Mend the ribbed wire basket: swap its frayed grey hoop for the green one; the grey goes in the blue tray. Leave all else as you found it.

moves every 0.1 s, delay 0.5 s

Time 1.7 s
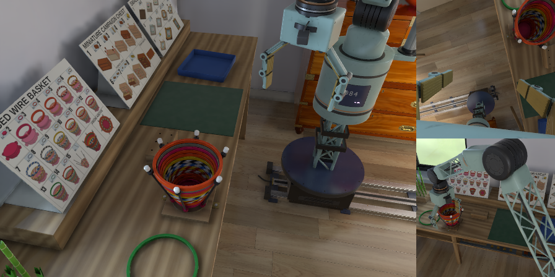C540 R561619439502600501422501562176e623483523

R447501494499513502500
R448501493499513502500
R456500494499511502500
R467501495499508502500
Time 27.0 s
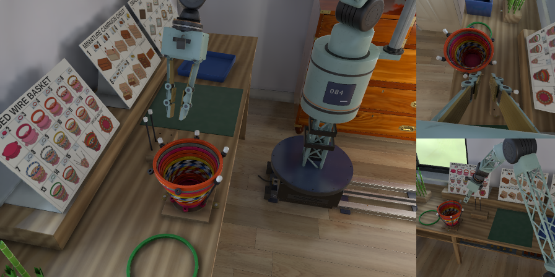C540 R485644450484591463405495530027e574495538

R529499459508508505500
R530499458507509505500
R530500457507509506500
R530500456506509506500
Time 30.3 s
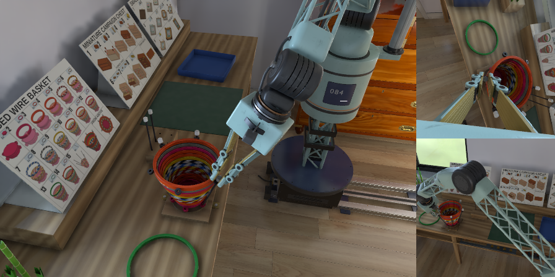C540 R515656400459591501425466556013e599517487

R509468493
R509469492
R509469492
R509468493
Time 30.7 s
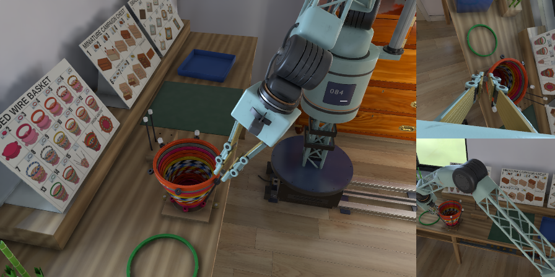C540 R518645397459591500425466556013e603513489

R509468493
R508469492
R508469492
R508467493
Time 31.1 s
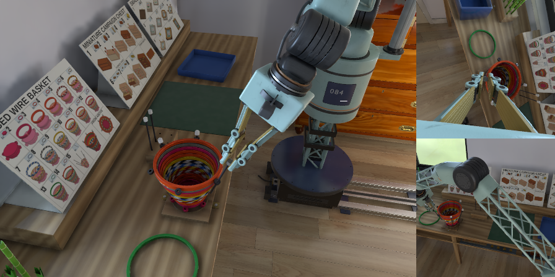C540 R522632394459591500425466557013e607509491

R507464495
R499464505500501500500
R489466517499503499500
R479480532497504497500
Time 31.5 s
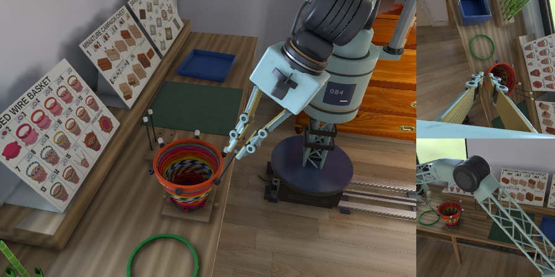C540 R525618391459591501425466556013e610506492

R473495541497505497500
R470505545497505497500
R470506545497506497500
R470505546497506497500
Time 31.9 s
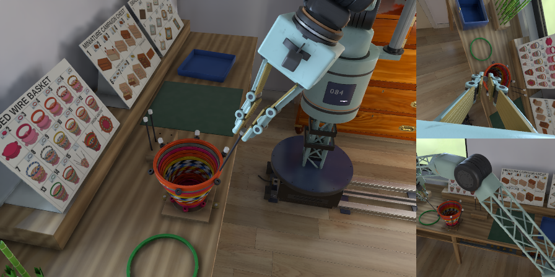C540 R525603393459591501426466558013e611502496

R470505545497506497500
R470506545497506497500
R471505545497505497500
R471506545497505497500
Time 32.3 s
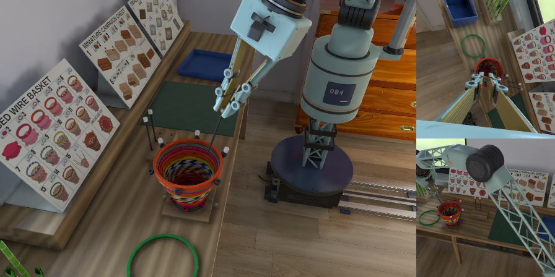C540 R513603411463593499429472565013e606494509

R471506545497506497500
R470506545497506497500
R470505545498506497500
R470505545498505498500
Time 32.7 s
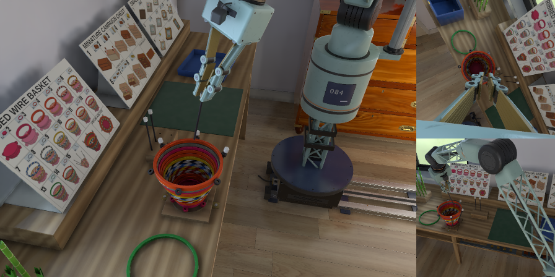C540 R500606430466594496434479572013e599489520

R471506545497505498500
R472506545497506498500
R471505544497506498500
R471506544497506497500
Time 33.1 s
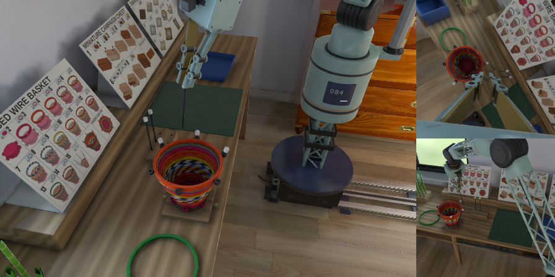C540 R487608449470595494439486578013e592487531

R471509544497505497500
R472516542497505498500
R474524539498505499500
R479535531499504500500
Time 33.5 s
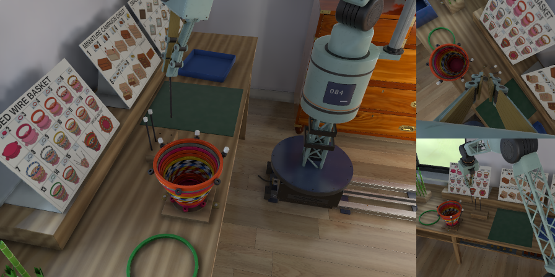C540 R473611470474596491446493584013e585486541

R485543523499503500500
R492544513500502500500
R497540506
R499532500
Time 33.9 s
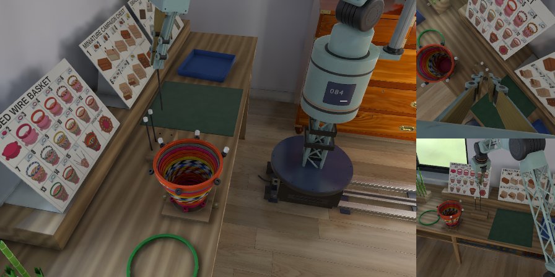C540 R463617486477597488451499587013e576488549

R500524500
R501512500
R501503500
hold
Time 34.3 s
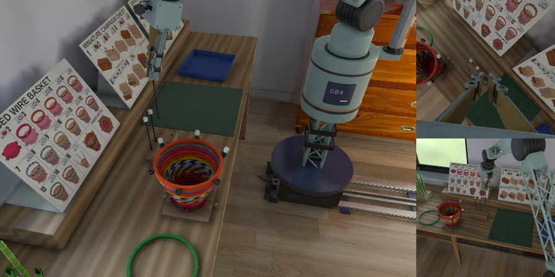C540 R458635493478597488454500589013e568494550

hold
hold
R500502500
R500505500
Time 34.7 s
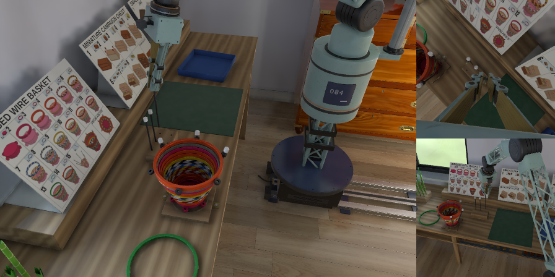C540 R458641493477597488454500589013e566496549

R500506500
R500506500
R500506500
R500506500
R500505500
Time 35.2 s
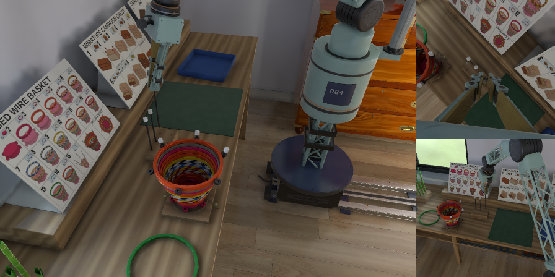C540 R458642493477597489454500589013e566497548

R500505500
R500506500
R501506500
R501506500
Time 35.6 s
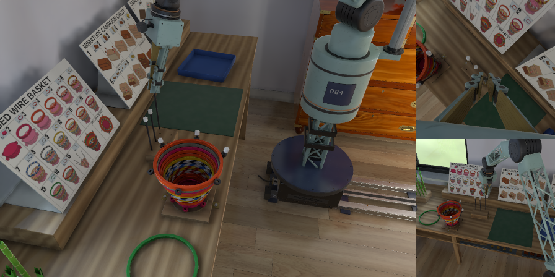C540 R458644493477597489454500589013e565497548

R500505500
R499505500
R500505500
R500506500
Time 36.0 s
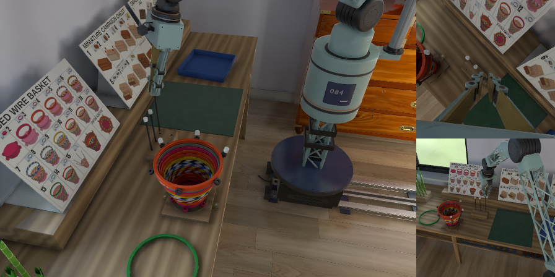C540 R458647493477597489454500589013e564498547

R500505500
R500503500
hold
hold
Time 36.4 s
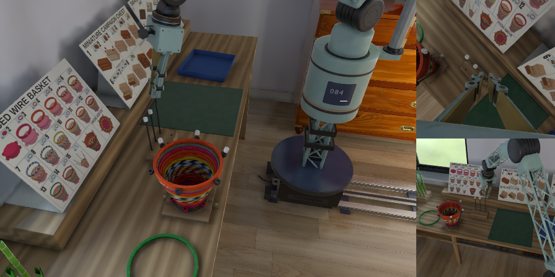C540 R459650493477597489454500589013e563499547

R500508500
R500516500
R499519500
R500516500499500500513
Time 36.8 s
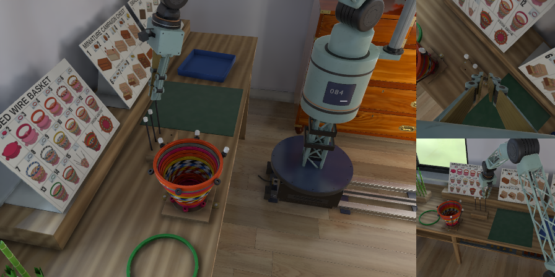C540 R459651493477597489454500589013e563500547

R501509500
hold
hold
hold
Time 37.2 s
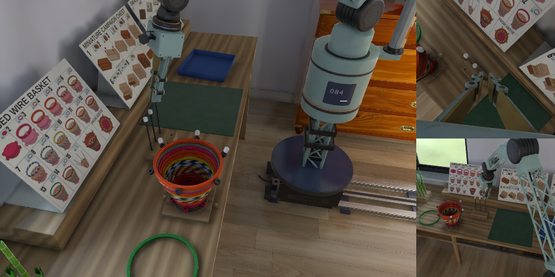C540 R458655493478597489454500589013e560502546

hold
hold
hold
R502488502
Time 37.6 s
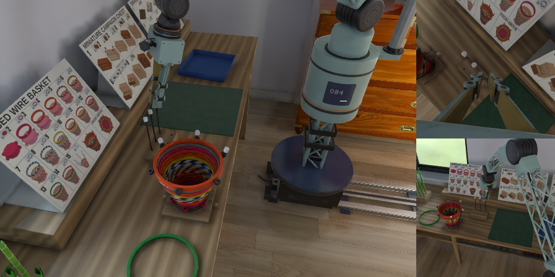C540 R459658493477597488454500589026e560503545

R507476502
R516469496500502501500
R525474486501503501500
R533484475501505501500
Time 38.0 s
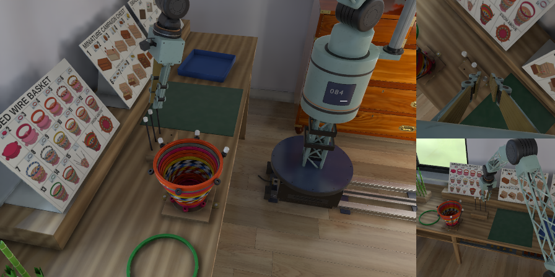C540 R459659493477597488454500589026e559503545

R537493468501506501500
R539500464501506502500
R539500464501506503500
R540499465500506503500
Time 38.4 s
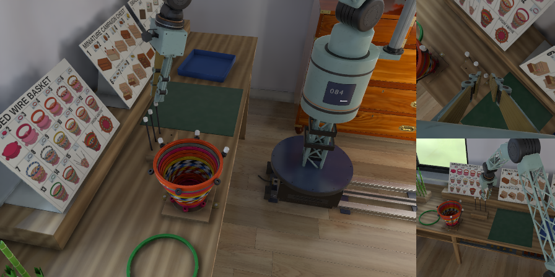C540 R463649492476596488455500589026e568496547

R538499464499506504500
R538500464498507505500
R539499465497507506500
R538498466497506506500
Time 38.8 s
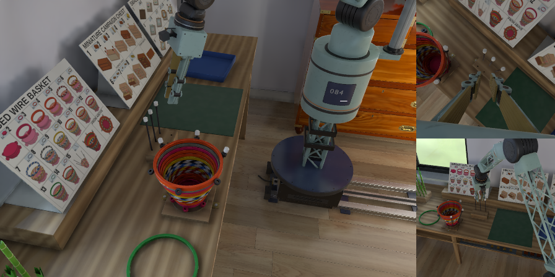C540 R479646478472596491463498593026e579491538

R536500467496505506500
R534500469496505507500
R532500471496505507500
R531499472495505507500
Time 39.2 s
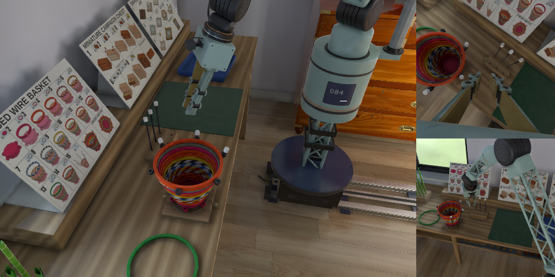C540 R497646462462592492474497597026e592488529

R530500473495505507500
R530499473495505508500
R528503471495505509500
R525507471494505509500
